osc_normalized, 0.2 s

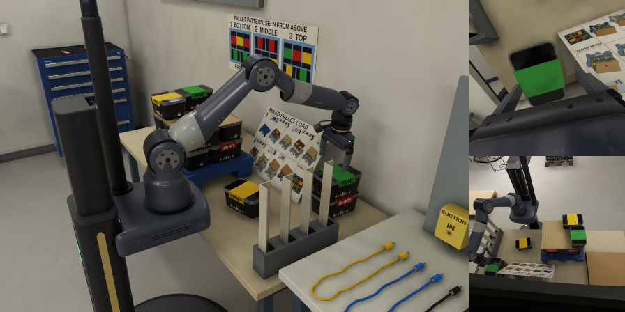R 662 -79 215, 0 11 -99, -1 99 11, 110. Base. Camera -241 -1004 841, 42 79 -44, 88 -48 -2

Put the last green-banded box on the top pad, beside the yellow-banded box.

[0.063, -0.095, -0.032, 0.016, -0.002, -0.060, -1.00, 0.000, 0.000, 0.000]
